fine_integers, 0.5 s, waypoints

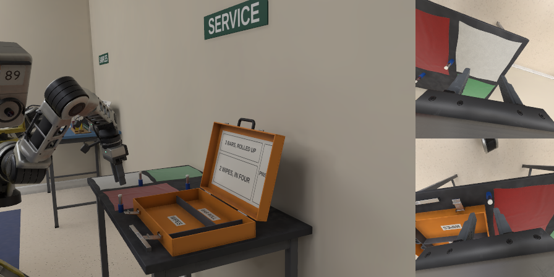R 333 -243 119, 16 -3 -99, 17 99 -1, 40. L 487 174 169, 26 -7 -96, 19 98 -2, 65. Base. Camera -260 -1393 450, 64 75 -16, 75 -66 -3
33336,-24298,11918,2564,29689,-289,3978,48746,17444,16897,2704,28552,-613,6464,0,0,0

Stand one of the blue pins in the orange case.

33899,-22463,8729,2595,29577,-239,3978,52005,25141,17051,3684,27380,-697,5964,1,0,0
